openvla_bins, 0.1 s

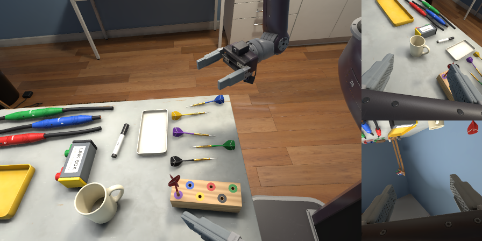R 84 -131 571, -87 46 -19, 48 66 -58, 94. L -16 169 249, -65 -5 76, 62 -61 49, 94. Camera 593, -8 -63 -77

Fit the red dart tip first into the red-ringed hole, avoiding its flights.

128 132 125 128 132 127 255 128 128 128 128 128 128 255
